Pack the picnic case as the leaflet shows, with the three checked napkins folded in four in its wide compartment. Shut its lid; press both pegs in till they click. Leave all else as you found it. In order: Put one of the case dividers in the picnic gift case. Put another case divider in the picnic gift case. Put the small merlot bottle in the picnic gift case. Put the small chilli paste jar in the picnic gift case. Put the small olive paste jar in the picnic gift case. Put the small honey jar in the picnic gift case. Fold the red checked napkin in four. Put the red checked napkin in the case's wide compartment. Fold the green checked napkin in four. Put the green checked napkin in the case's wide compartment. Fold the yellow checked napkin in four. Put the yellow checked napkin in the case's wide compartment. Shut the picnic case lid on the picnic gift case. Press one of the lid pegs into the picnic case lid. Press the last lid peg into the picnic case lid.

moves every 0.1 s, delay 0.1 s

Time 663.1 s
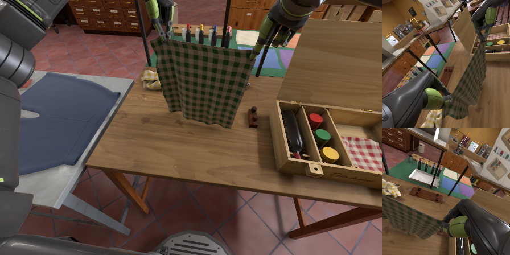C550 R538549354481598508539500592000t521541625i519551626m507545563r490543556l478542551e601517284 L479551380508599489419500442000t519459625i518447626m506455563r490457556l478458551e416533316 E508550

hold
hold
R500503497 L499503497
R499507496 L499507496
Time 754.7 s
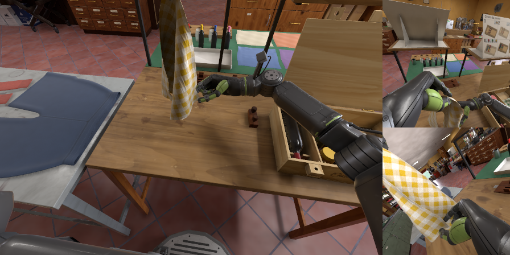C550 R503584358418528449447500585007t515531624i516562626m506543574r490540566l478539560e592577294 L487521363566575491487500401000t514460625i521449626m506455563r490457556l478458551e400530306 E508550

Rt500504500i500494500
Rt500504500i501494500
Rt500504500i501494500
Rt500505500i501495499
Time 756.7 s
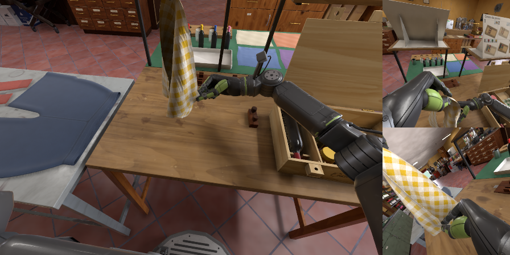C550 R503584358418528449447500585000t512542624i519550625m506544566r490540559l479540553e592577294 L487521363566575491487500401000t513460625i521449626m506455563r490457556l478458551e400530306 E508550

R503498497501501499500t504518494m500501498r500501498l500501499 L499500500500500501500
R507497496502503497500l500501499 L498501501501501502500
R512495496503505495500m500501499r499501499 L496501502501502504500
R515493495503507493500i501483492r499502499l500501499 L495502503501502505500
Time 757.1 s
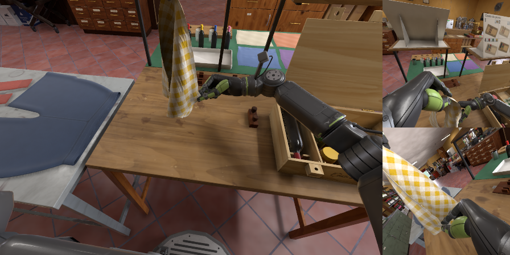C550 R505584357418530451449500586000t512542625i519550625m506544563r490541557l478541552e594577293 L486522363565576491486500401000t513460625i521449626m506455563r490457556l478458551e400530306 E508550

R516492494503508492500 L495503504501502506500
R515492495504507492500e521479490 L494504504501501506500
R514491495504507492500e519477491 L494505504501501506500
R514490495504507492500e517479491 L494505505501502505500
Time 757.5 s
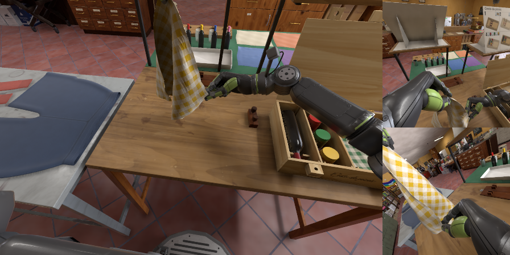C550 R511582356417542462459501591000t512543624i519550625m506545563r490543556l478542551e603570289 L483524366558581490483500401000t513460625i521449626m506455563r490457556l478458551e401529306 E508550

R513491496503507491500t505517494 L495505505501502505500
R513490496503507491500 L495505504501502506500
R513488496503508491500 L495504504502502506500
R512488496503508491500 L496505504502502506500
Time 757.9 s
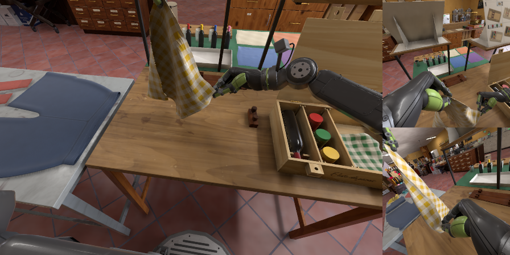C550 R517578355420554474469500595000t512543624i519550625m506545563r490543556l478542551e611560284 L480526368551586490480500402000t513459625i521449626m506455563r490457556l478458551e403529307 E508550

R511487496502508490500 L496506505502502506500
R511487497501509489500 L496507506502502507500
R511486497501509489500 L496507506502503507500
R511485497501509489500 L496507505502503507500
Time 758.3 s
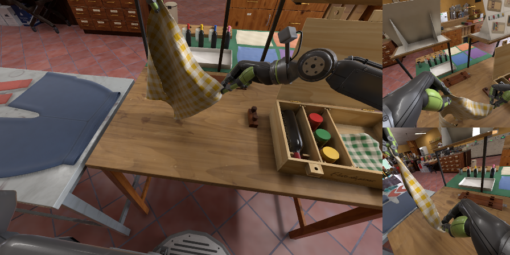C550 R522574354426566486482501598000t512543624i519550625m506545563r490543556l478542551e615547281 L478530371542590491477500403000t513459625i521449626m506455563r490457556l478458551e404528308 E508550

R510484497501509489500 L496508505502503507500
R509484498501509489500 L497508505502503507500
R508484498501509489500e496476498 L497509505502502506500
R508484498500509490500e494476499 L497509505502502506500
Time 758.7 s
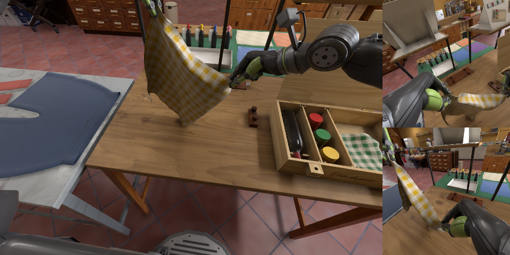C550 R527568354437577497496501600000t512543624i519550625m506545563r490543556l478542551e615537278 L476534374532594491472500404000t513459625i521449626m506455563r490457556l478458551e406528309 E508550

R507484498500509490500 L498509505502503506500
R506484498499508489500 L499509504502503506500
R506485499498508489500 L499510504502502506500
R505485499498509490500 L498510504503502506500
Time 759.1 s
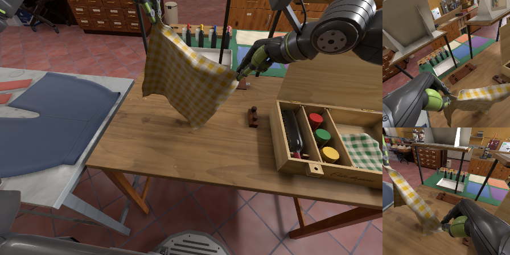C550 R531562354450586504510501600000t512543624i519550625m506545563r490543556l478542551e612527278 L475538377523597493468500405000t513459624i521449626m506455563r490457556l478458551e407529310 E508550

R504485499498509490500 L498511504503502506500
R504485499498508490500 L498511503502502506500e502499501
R504485499497508490500 L499512503502502506500
R504485500497509490500 L500511503502502505500
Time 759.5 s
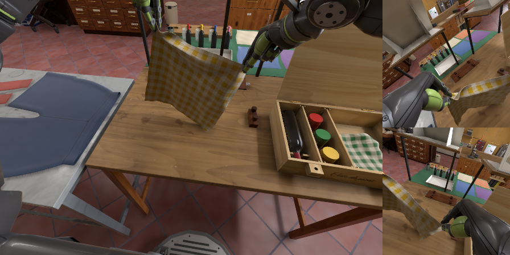C550 R534556354464593507523501597000t512543624i519550625m506545563r490543556l478542551e607519279 L473544379513599495465500406000t513459624i521449626m506455563r490457556l478458551e408529311 E508550

R503485500498509490500 L500512503502502505500
R503486500498508490500 L500512503503502505500
R502489499498506493500 L500509502502502504500
R501493499499504495500 L500505500501501503500
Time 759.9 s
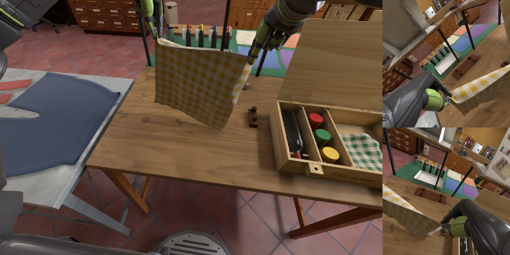C550 R536550354480598508536500593000t512543624i519550625m506545563r490543556l478542551e599511281 L473550381505600499462501407000t513459624i521449626m506455563r490457556l478458551e408531311 E508550

L500502499
hold
hold
hold
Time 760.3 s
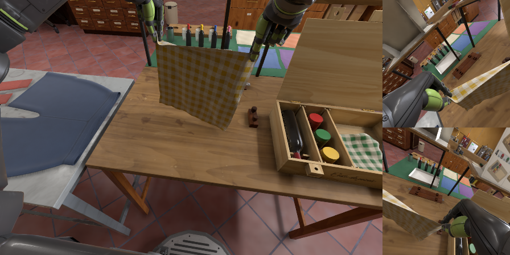C550 R536549354484598507539499592000t512543624i519550625m506545563r490543556l478542551e597509282 L473552381503600499461500408000t513459624i521449626m506455563r490457556l478458551e409531312 E508550

hold
hold
hold
hold
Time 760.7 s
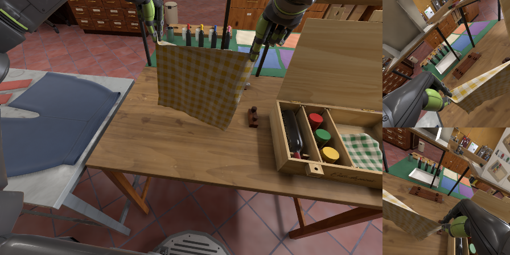C550 R536549354484598507539499592000t512543624i519550625m506545563r490543556l478542551e597509282 L473551381503600499461500408000t513459624i521449626m506455563r490457556l478458551e409531312 E508550

hold
hold
hold
L501499499
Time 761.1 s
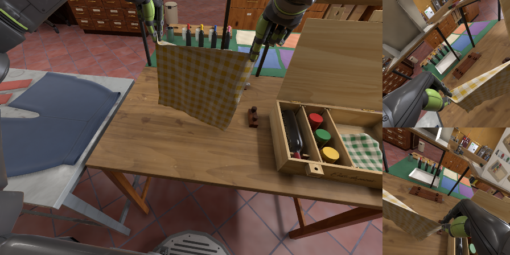C550 R536549354484598507539499592000t512543624i519550625m506545563r490543556l478542551e597509282 L473551381503600499461500408000t513459624i521449626m506455563r490457556l478458551e409531312 E508550

hold
hold
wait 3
L500498499499500497500
L500498499498500494500
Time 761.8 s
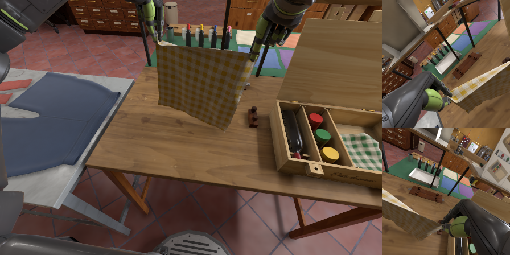C550 R536549354484598507539499592000t512543624i519550625m506545563r490543556l478542551e597509282 L473551381503600499461500408000t513459624i521449626m506455563r490457556l478458551e409531312 E508550

L498499499496500492500
L498499499495500490500
L498499500495500487500
L498500500495500486500
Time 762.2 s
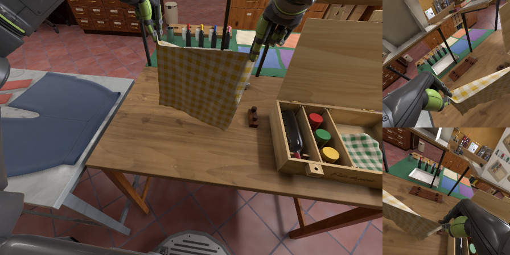C550 R536549354484598507539499592000t512543624i519550625m506545563r490543556l478542551e597509282 L473551381517598493461500408000t513459624i521449626m506455563r490457556l478458551e407534311 E508550

L497499500494500486500
L498499500494500486500
L499500499494500486500
L498500499494500486500
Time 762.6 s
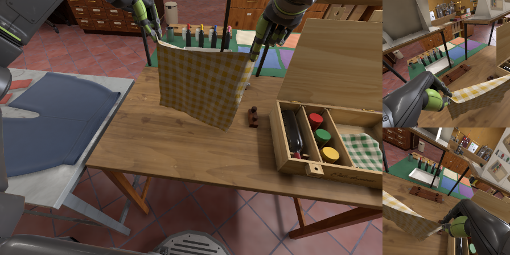C550 R536549354484598507539499592000t512543624i519550625m506545563r490543556l478542551e597509282 L473551381537591485462500408000t512459624i521449626m506455563r490457556l478458551e404539311 E508550

L498500500494500486500e495510498
L499500500494500486500
L499500499494500485500
L498501500494500485500
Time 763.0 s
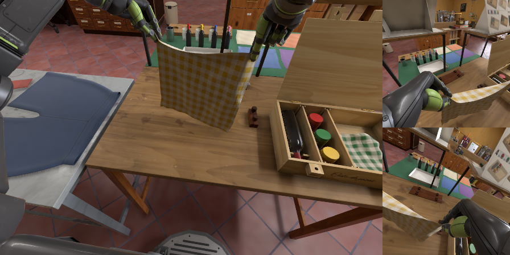C550 R536549354484598507539499592000t512543624i519550625m506545563r490543556l478542551e597509282 L473551381556579476462500408000t512458624i521449626m506455563r490457556l478458551e402544310 E508550

L498501500494500486500
L499500499494500487500
R502499498 L500500499495500488500
L500500499496500489500
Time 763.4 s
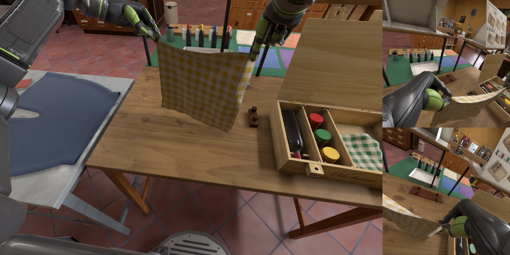C550 R536549354484598507539499592000t512543624i519550625m506545563r490543556l478542551e597509282 L472551382571563470462500408000t512458624i521449626m506455563r490457556l478458551e400550309 E508550

L500500499497500492500i499517493
L500500499498500495500
L500499499499500497500
Lt506481494
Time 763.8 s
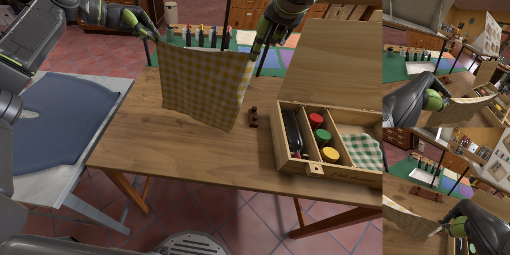C550 R537549354484598507539499592000t512543624i519550625m506545563r490543556l478542551e597509282 L472552382578554468462500408000t510459624i518450625m506455563r490457556l478458551e399554309 E508550

Li503517493
L501499498
hold
hold
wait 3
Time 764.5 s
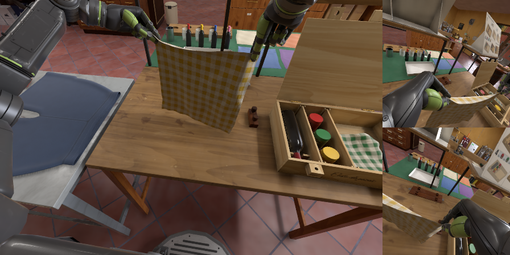C550 R537549354484598507539499592000t512543624i519550625m506545563r490543556l478542551e597509282 L472552382578553468462500408000t509459625i517450625m506455563r490457556l478458551e399554309 E508550

hold
hold
L502498498
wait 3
L501499499498500501500
L500499499497500502500
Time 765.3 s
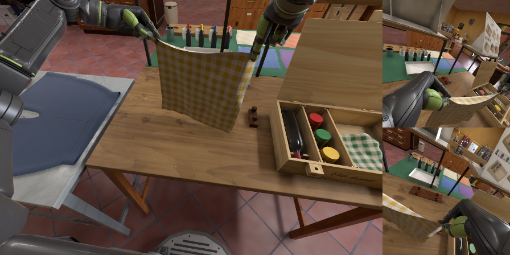C550 R537549354484598507539499592000t512543624i519550625m506545563r490543556l478542551e597509282 L473552381578553467462500408000t509459625i517450625m506455563r490457556l478458551e399554309 E508550

L500499499495500502500
R502499498 L500499499494500502500
L500498500493500503500
R503498498 L500498500493501504500
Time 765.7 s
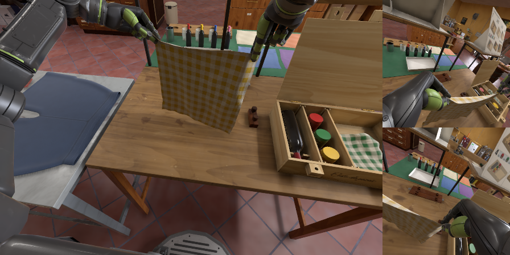C550 R537549354484598507539499592000t512543624i519550625m506545563r490543556l478542551e597509281 L472552382576553463462491408000t509459625i517450625m506455563r490457556l478458551e401553310 E508550

L500499500493501504500
R502499498 L500499500493500504500
R502499498 L499499500493500503500
R502499498 L499499499494500502500
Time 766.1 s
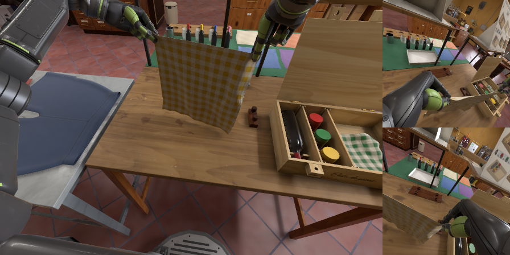C550 R537549354484598507539499592000t512544624i519550625m506545563r490543556l478542551e598509281 L472552382573553457462479410000t509459625i517450625m506455563r490457556l478458551e405549312 E508550

R502499498 L499499499496500502500
Re499497499 L500499500497500502500
hold
L500498499
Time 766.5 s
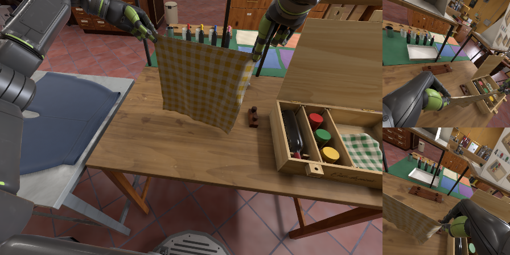C550 R538549354484598507539499592000t512544624i519550625m506545563r490543556l478542551e598509281 L472552382572551453462472412000t509459625i517450625m506455563r490457556l478458551e408547314 E508550

Lt507481493
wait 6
R500502496 L499502498501500501500
R499505494 L498507496502500503500
R497509491 L498511494502501505500e493499495
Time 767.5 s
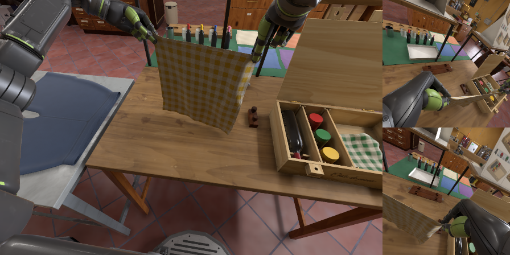C550 R537550353484598507539499592000t512544624i519550625m506545563r490543556l478542551e598509280 L472553382571553453463472412000t509459625i517450625m506455563r490457556l478458551e408547314 E508550

R496511489499500500500 L498513492502502505500e493500496
R496512487 L497514489502501505500
R495514485499500501500 L496516488502501504500
R494514485499500501500 L495516486
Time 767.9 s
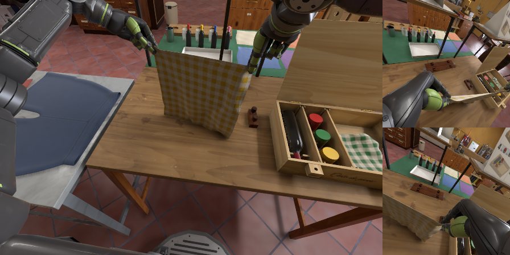C550 R535555348484599506539500592000t512544624i519550625m506545563r490543556l478542551e599509280 L470560378566559454463472411000t509459624i517450625m506455563r490457556l478458551e404549311 E508550

R495513485498500501500 L494515485
R495514485 L493515484
R495514484498500501500 L493514484
R495514484 L493514484499500501500
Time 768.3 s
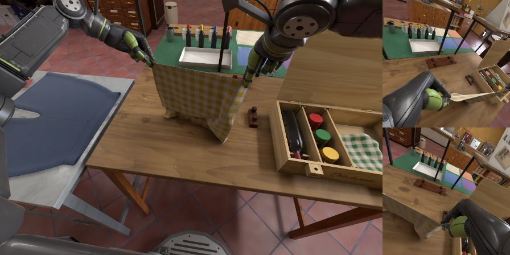C550 R532562342483598504539503592000t512544624i519550625m506545563r490543556l478542551e600511281 L468567372565560453463472412000t509459624i517450625m506455563r490457556l478458551e397553307 E508550

R495514485 L494514484
R495515486498500500500 L494515484
R495515486497500501500e499501502 L494515485
R496515486 L494515486
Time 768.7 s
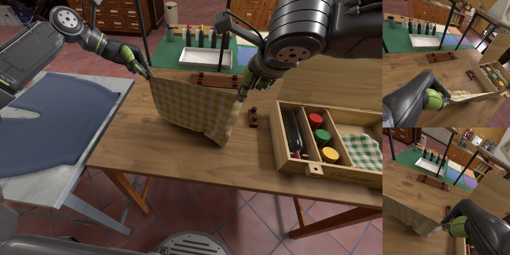C550 R530569336482598502539505592000t512544624i519550625m506545563r490543556l478542551e600512282 L465574365565560453463471412000t509459624i517450625m506455563r490457556l478458551e391556301 E508550

R496514486498499501500 L494515486
R496515486 L494516485499500501500
R496515487498500501500 L495516486
R496515487498500501500 L495516486
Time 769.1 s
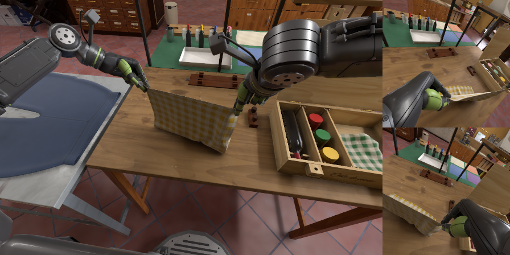C550 R528576331481598499539508592000t512544624i519550625m506545563r490543556l478542551e600514283 L462581360565560452463470412000t509459624i517450625m506455563r490457556l478458551e386559296 E508550

R496516486498500501500 L494517486
R496516486498500501500 L494516487499500500500
R496516487498500501500 L495516487
R496516488498500501500e496503505 L495517487
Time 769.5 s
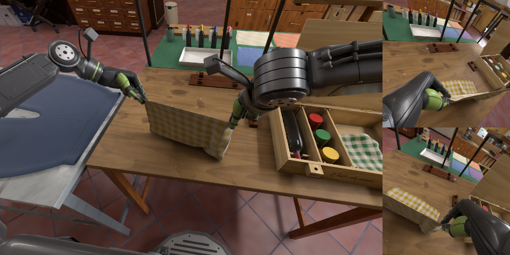C550 R525583325479598496539512591000t512544624i519550625m506545563r490543556l478542551e599516285 L460589354565559452463469412000t509459624i517450625m506455563r490457556l478458551e382561291 E508550

R496516487498500501500 L495517487500500501500
R496515487498500501500 L495517487
R496516488 L495517487
R497514490499500501500 L495515489499500500500e495499492
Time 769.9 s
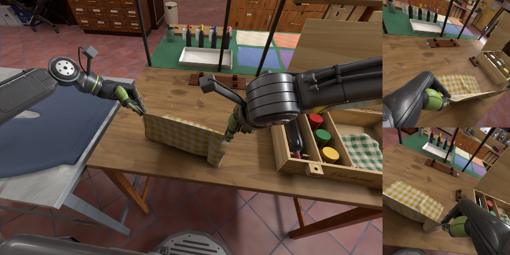C550 R523591320478597493539515591000t512544624i519550625m506545563r490543556l478542551e597518288 L458597349565559452464468412000t509459624i517450625m506455563r490457556l478458551e379563286 E508550

R498512491498500501500 L497512491
R499509493 L498509493
R500506494 L499506495
R500502496 L499502497
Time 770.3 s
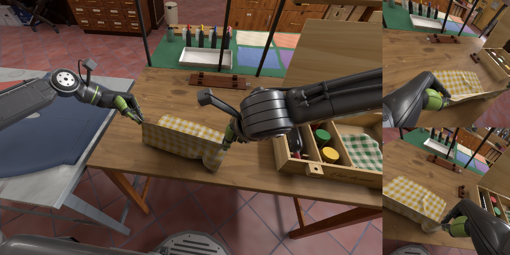C550 R522596317477597492539517591000t512544624i519550625m506545563r490543556l478542551e596521290 L456602345565559451464468413000t509459624i517450625m506455563r490457556l478458551e377563282 E508550

L500500498500500501500
R501499499 L500499499
hold
hold
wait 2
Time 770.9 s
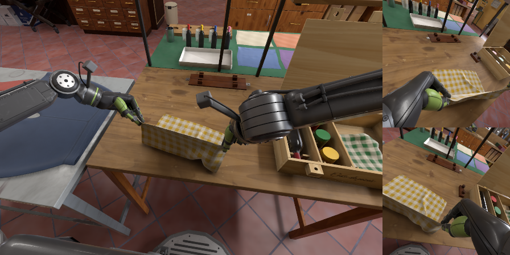C550 R522597317477597491538517591000t512544624i519550625m506545563r490543556l478542551e596521291 L456603345564559451464467413000t509459624i517450625m506455563r490457556l478458551e376563282 E508550

R502495503501502500500 L501494502
R503490509502505499500 L501489505501499500500
R504485516503509499500 L501483509501498500500
R505481521505512499500 L502478512501497499500
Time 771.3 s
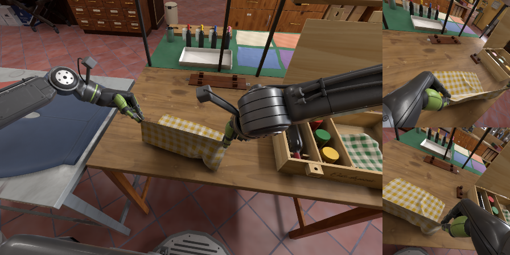C550 R522594320478597495543515589000t512544624i519550625m506545563r490543556l478542551e595521291 L456600347565559452465468412000t509459624i517450625m506455563r490457556l478458551e377562282 E508550

R506478522505513499500e491487498 L503476514501497499500
R506478521505513499500e490486498 L503476514501497500500
R505478521506513499500 L503475514502496500500
R505477521506514499500 L503475515502496500500
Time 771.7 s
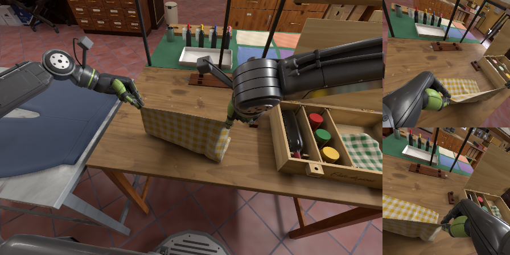C550 R524585330479598506560508579000t511543624i519550625m506545563r490543556l478542551e592515290 L457590353568559456469470410000t509459625i517450625m506455563r490457556l478458551e379561286 E508550

R506478521505514499500 L503477515501497499500
R506478521505513499500 L503476516501497499500
R506477521504510499500 L503476516501498500500
R506477520503506499500 L504476516501498500500e510492514
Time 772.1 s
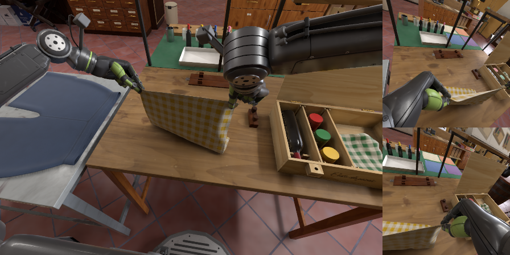C550 R526575340483597517575502566000t511543624i519550625m506545563r490543556l478542551e587512290 L458580361570560461473472408000t509459625i517450625m506455563r490457556l478458551e381559290 E508550

R506477520502503499500 L504476516e511489515
R507477519 L505475517
R507477519 L506475517
R507476519 L507476518
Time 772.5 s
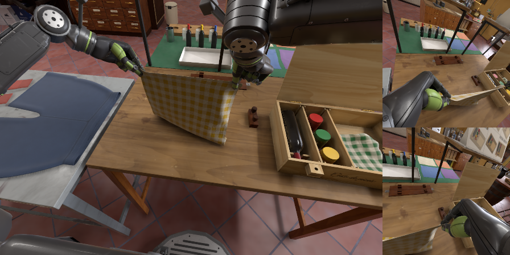C550 R529565350484597520577500563000t511543624i519550625m506545563r490543556l478542551e585509290 L460570369571560462474472408000t509459625i517450625m506455563r490457556l478458551e386555297 E508550

R507477519 L507476518
R508476519e494495499 L507475519
R508476518e493494499 L507476519
R507476516 L508476518
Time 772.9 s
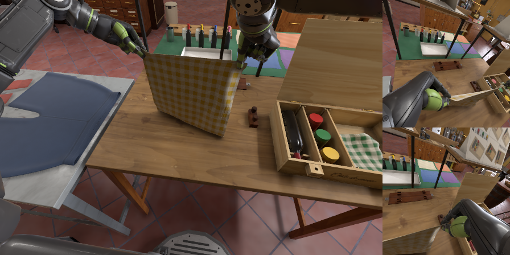C550 R531555359484597520577500563000t511543624i519550625m506545563r490543556l478542551e583508289 L462559378571560462474472408000t509459625i517450625m506455563r490457556l478458551e395551305 E508550

R506482511 L507481514
R504488507 L505488508
R502494503 L502494502
hold
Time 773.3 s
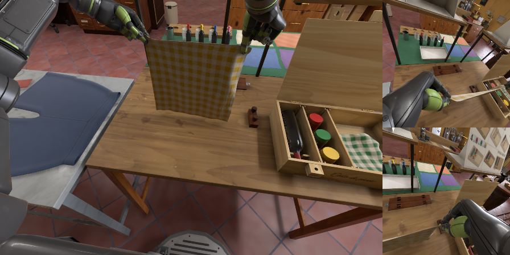C550 R533548363484597520577500563000t511543624i519550625m506545563r490543556l478542551e581506289 L465553383570560462474472408000t509459625i517450625m506455563r490457556l478458551e403546311 E508550

hold
L501499499
hold
hold
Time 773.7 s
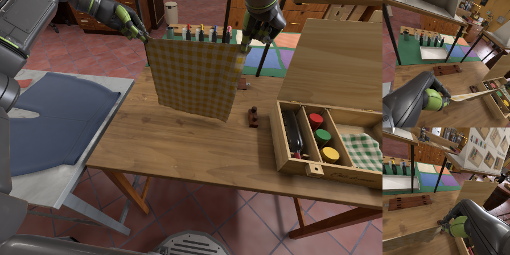C550 R533548364484597520577499563000t511543624i519550625m506545563r490543556l478542551e581506289 L465553384571560462474472407000t509459625i517450625m506455563r490457556l478458551e403546311 E508550

hold
hold
hold
R503499505500498500500 L502499505
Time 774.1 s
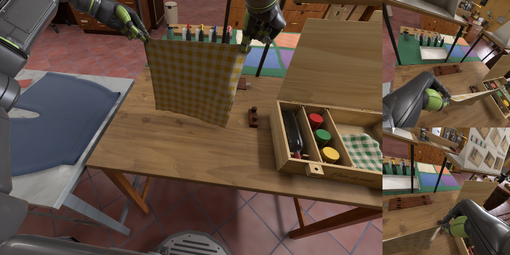C550 R533548364484597520577500563000t511543624i519550625m506545563r490543556l478542551e581506289 L465553384571560462474472407000t509459625i517450625m506455563r490457556l478458551e403546311 E508550

R506499513500494500500 L505499513
R508500520499490500500 L508499520
R510499523499486499500 L508500523500500500500
R509499519499485499500 L507501519
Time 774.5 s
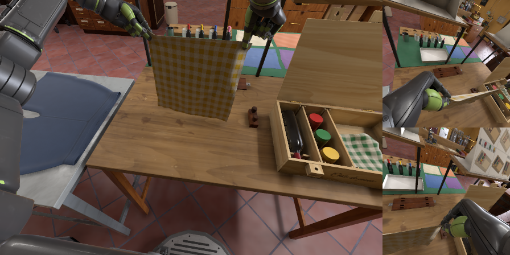C550 R535549370482597517570500572000t511543624i519549625m506545563r490543556l478542551e582509291 L467553391571560462474472408000t509459625i517450625m506455563r490457556l478458551e410544315 E508550

R506499513500485499500 L505501512
R503500505500488499500 L502503504
R501502499500491499500 L499506498
R498509491500495500500e507502498 L497512492
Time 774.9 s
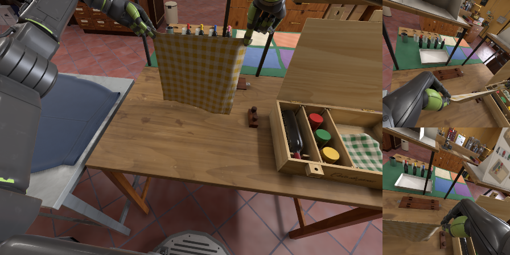C551 R536549375481597512554500584000t511544624i519549625m506545563r490543556l478542551e584513292 L468555395571560462474472408000t509459625i517450625m506455563r490457556l478458551e420541318 E508550

R496516486e509502496 L495517486
R496518482e509503497 L494517482
R496516480499500500500e508503497 L494515480
R496513478e507501496 L494513477e472511485
